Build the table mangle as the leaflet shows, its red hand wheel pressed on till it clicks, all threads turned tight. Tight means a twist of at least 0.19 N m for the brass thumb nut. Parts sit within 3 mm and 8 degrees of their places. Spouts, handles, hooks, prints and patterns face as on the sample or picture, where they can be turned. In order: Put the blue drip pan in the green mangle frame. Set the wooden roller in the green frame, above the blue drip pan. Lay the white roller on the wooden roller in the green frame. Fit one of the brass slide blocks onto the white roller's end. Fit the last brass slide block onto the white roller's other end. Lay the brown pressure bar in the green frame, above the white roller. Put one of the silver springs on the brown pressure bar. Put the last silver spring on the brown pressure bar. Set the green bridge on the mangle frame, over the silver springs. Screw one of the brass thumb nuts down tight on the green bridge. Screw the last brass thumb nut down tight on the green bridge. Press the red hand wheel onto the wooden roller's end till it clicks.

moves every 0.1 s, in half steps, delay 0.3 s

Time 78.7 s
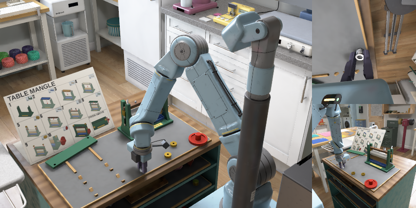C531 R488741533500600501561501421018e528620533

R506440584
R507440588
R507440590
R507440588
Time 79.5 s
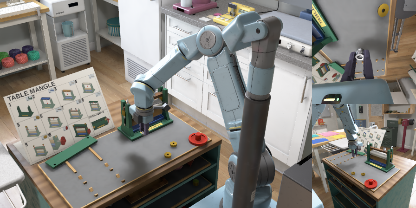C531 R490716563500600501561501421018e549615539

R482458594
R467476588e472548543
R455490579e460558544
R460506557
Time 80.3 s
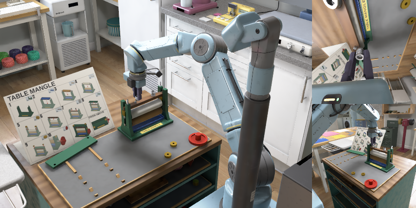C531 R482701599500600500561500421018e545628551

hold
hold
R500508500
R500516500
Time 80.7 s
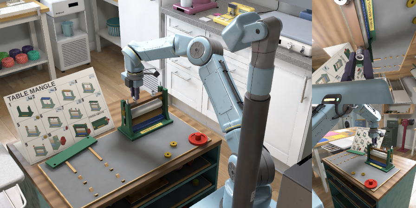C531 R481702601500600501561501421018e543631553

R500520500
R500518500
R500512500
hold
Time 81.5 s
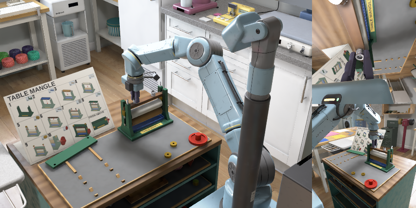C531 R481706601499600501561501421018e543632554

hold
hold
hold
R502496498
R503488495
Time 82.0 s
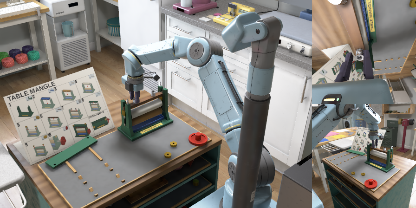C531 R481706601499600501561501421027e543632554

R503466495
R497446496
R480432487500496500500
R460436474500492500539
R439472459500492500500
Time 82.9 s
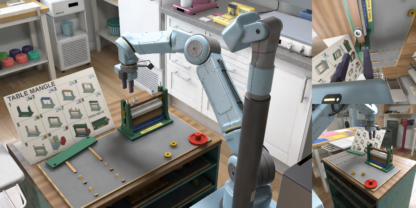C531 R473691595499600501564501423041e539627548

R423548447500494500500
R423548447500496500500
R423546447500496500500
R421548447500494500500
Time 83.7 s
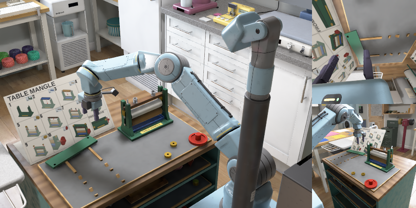C531 R439710572500600500571500429066e513642543

R455574470500494500500
R475564483
R491544493500498500500
R498522498
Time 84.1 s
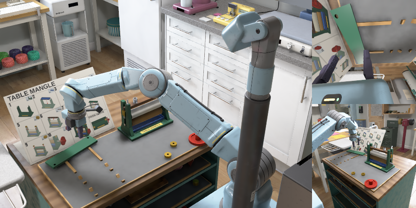C531 R425723561500600500574500432066e500654538

hold
hold
hold
R500500500
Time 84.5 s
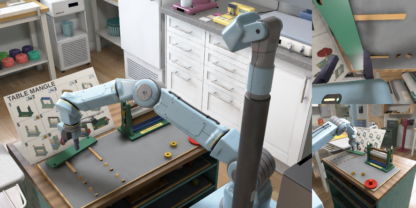C531 R421734559500600500575500434066e496661537

R500506500
R498516500
R498528500
R498534500
R498532502e499524510
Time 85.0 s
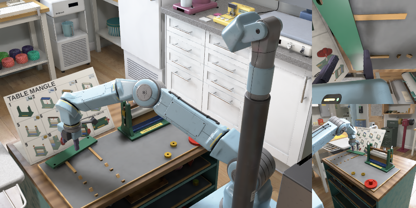C531 R421734559500600500575500434066e496661537

R497522505e499520506
R499514504e499514504
Re500504500
hold
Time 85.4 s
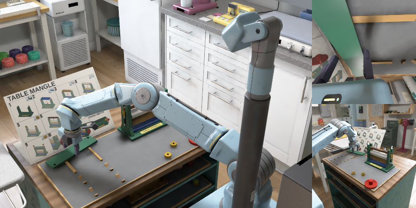C531 R420740559500600500575500434066e495665538

hold
R500500500500500500460
R500500500500500500460
R500500500500500500460
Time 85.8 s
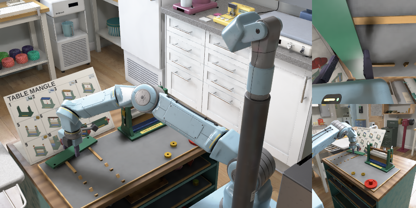C531 R420742560500600500575500434066e495667539

R500500500500500500460
R500500500500500500490
R500500500500500500490
R500500500500500500490
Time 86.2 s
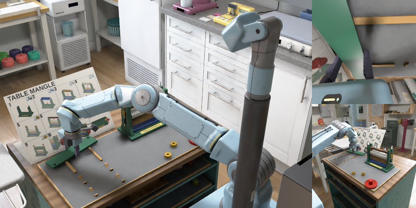C531 R420742560500600500575500434053e495667539

hold
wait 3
R498480500
R498456500
R500424500
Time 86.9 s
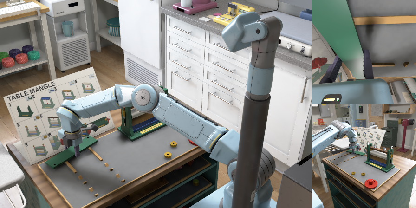C531 R420742560500600500575500434053e495667539

R500402500
R498390500
R498390498
R500392500
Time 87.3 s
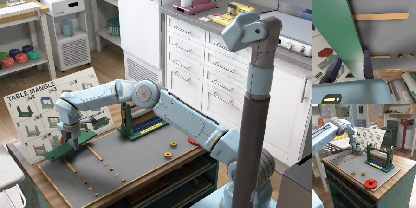C531 R420731560500600500575500434053e496662538

R500398500
R500422500
R500448500
R500476500
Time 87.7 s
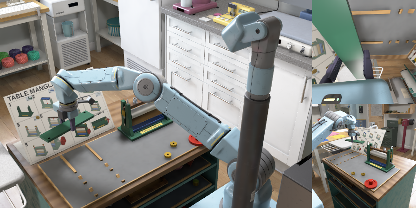C531 R420708559500600500575500434053e497653533

hold
hold
hold
R500498500500500502500 B500499500
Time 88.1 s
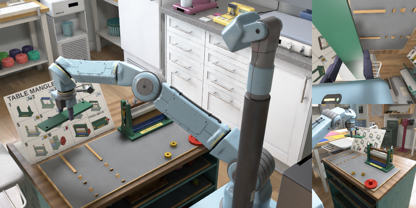C531 R420698559500600500575500434053e496650530

B500492500
B500479500
B500465499
B500453499
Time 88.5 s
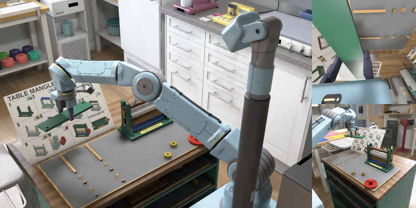C531 R420699559499600500575500434053e496650530

B500445499
B500442500
B500444500
B500451499
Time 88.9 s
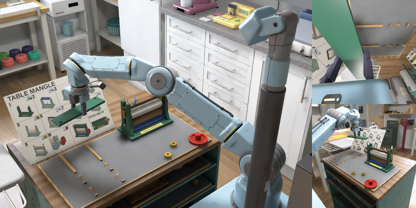C531 R433699569499600500575500434053e507650539

B500461499
B500473500
B500487500
hold
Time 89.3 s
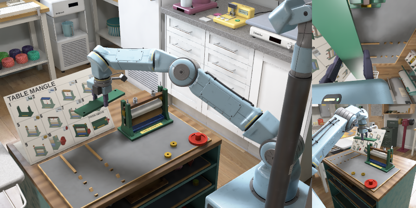C531 R452698584499600500575500434053e526650553

hold
hold
hold
hold
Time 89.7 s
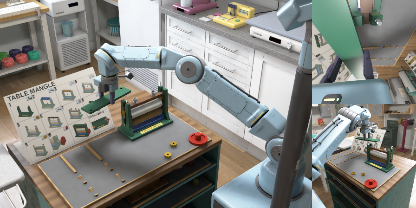C531 R456699587499600500575500434053e532650558

hold
R509480503500502500500
R520464509500506500500
R550460525500510500500
R579472539500514500500
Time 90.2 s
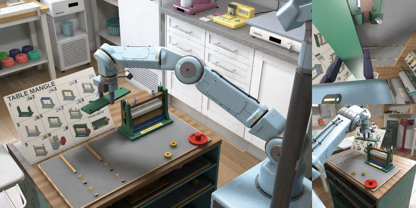C531 R456698587499600500575500434053e532650558

R598486546500514500500
R600498546502512500500
R600506546502512500500
R593510543500512500500
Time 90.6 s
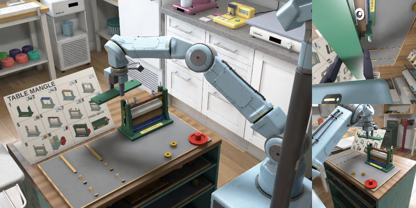C531 R472692594500600500568500427053e546636563

R569512532500510500500
R544514522500506500500
R520508509
hold
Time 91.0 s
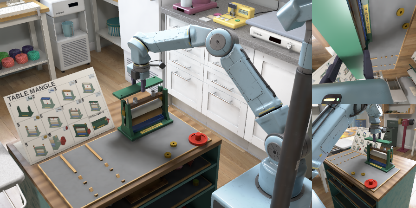C531 R489694603500600500562500422053e559629567

R500498500502500500500
R500498500
hold
R498498498500500500500
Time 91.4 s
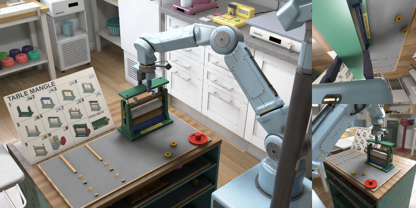C531 R493696604500600500561500421053e563627568

hold
R500500500
R502504500
R502508498
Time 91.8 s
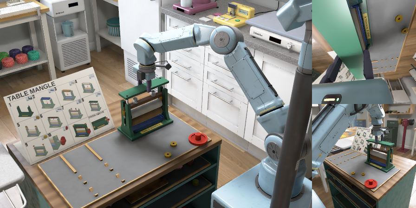C531 R493696604500600500561500421053e563627568

R500510498e503506508
R500510498
R500508500
hold
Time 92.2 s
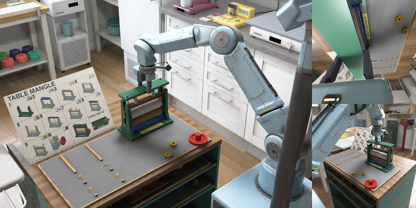C531 R493697604500600500561500421053e563627568

hold
hold
R502506500
R502516500
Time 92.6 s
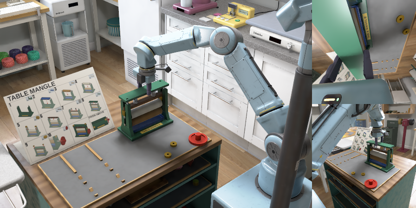C531 R493699604500600500561500421053e563628569

R502518500
R502514500
R500508500
hold
hold
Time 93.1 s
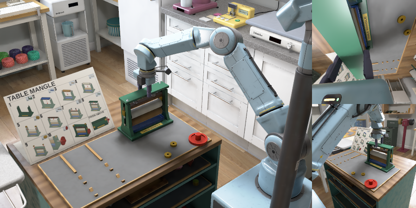C531 R493702604500600501561500421053e563629570

R502498500
hold
R500500500500500500510
R500500498500500500509
hold
R500500500
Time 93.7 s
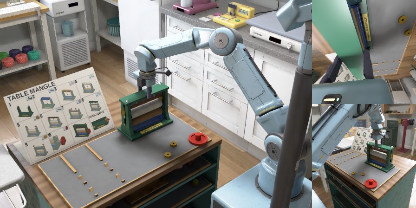C531 R493703604500600500561500421053e563629570

hold
hold
hold
hold
hold
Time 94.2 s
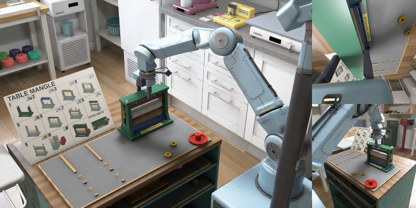C531 R493703604500600500561500421062e563629570

R500500498
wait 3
R502476498
R507456491500498500479
R527460464500488500500
R549478434500478500500
R562494416500472500500
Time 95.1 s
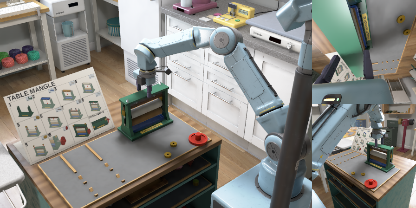C531 R493700604500600500561500421062e563628570

R564506414500470500500
R556526415498468498500
R548542414498466498500
R535562420500468500500
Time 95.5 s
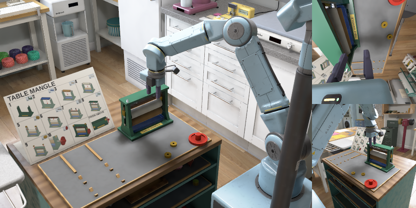C531 R504696589500600501573501432041e573617563

R526576429500470500500e497504505
R517586435498470500500
R510590442498470500500
R508590444500472500500
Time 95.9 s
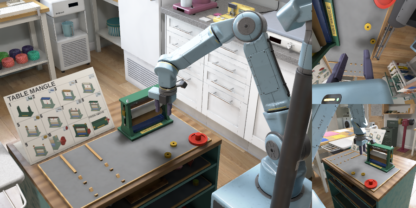C531 R513707572500600501588500452041e579611557

R507586450500474500500
R507568463500480500500
R505544477500486500500
R502520490
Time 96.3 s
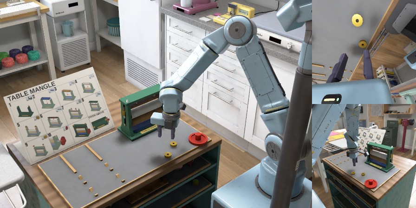C531 R516726559501600501596500472041e572616560

hold
hold
hold
hold
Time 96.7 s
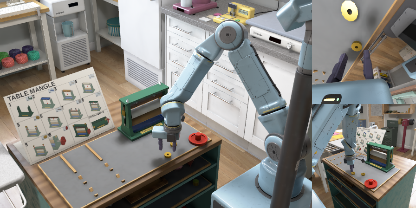C531 R516735555501600501598499480041e565620561

R498510502500496502500
R497522505500494502500
R497532505500496500500
R497532505500496500500
R496526503
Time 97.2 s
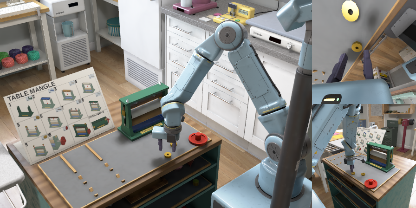C531 R516736555500600501598500482041e565620561

R496516501
R496508499
R498502500
hold
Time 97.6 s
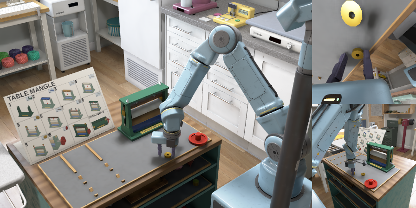C531 R515742556500600501599500484041e561624563

R502500500500500500460
hold
R500500500
hold
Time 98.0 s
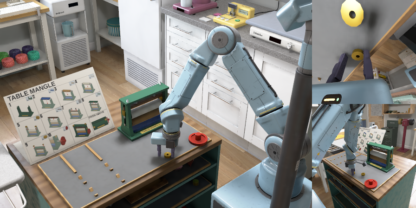C531 R515743556500600501599500484041e560625563

hold
hold
hold
hold
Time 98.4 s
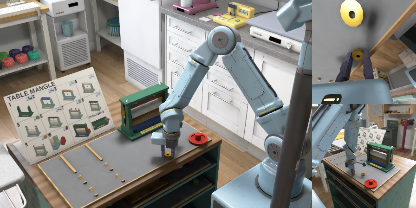C531 R515743556500600501599500484027e560625563

R500486500
R498470502
R484450513500496500500
R468436527500490500500
R457426535498488500500
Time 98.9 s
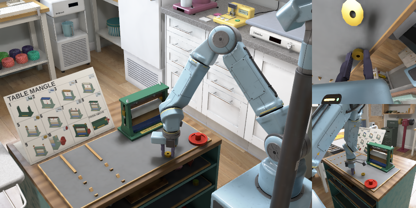C531 R515741556500600501599500485026e561624563

R453424537498486500500
R451424540500486500500
R451426540500486500500
R451424540500486500500
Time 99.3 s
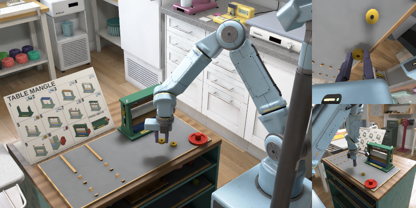C531 R508727562500600500600500492026e567621564

R450424542500484500500
R450426542500484500500
R448430544500486500500
R447434548500486500500
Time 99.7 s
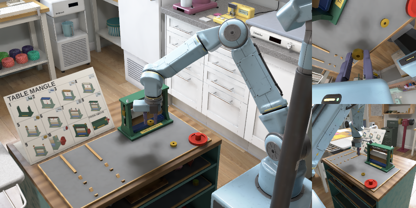C531 R497710570500600500600500503026e569620564

R443442553502484500500
R444462559502484500500
R446482561500486500500
R461502548500490500500
